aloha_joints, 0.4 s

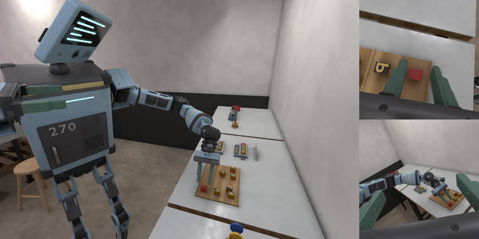R joints 72 38 -23 121 -75 56 -5, 412 -72 492, 14 99 -7, 98 -15 -13, 110. L joints 66 59 -62 82 -76 55 -57, 542 337 66, 28 -56 -78, -89 -45 0, 36. Torso joints 482. Base. Camera 918 -134 578, -69 63 -36, 68 73 -3
[1.154, 1.035, -1.082, 1.429, -1.327, 0.957, -0.998, 0.33, 1.255, 0.661, -0.408, 2.120, -1.304, 0.975, -0.090, 1.00, 0.482, 0.000, 0.000, 0.000]

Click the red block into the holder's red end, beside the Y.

[1.145, 1.027, -1.083, 1.414, -1.328, 0.951, -1.012, 0.33, 1.255, 0.661, -0.408, 2.120, -1.304, 0.975, -0.090, 1.00, 0.482, 0.000, 0.000, 0.000]
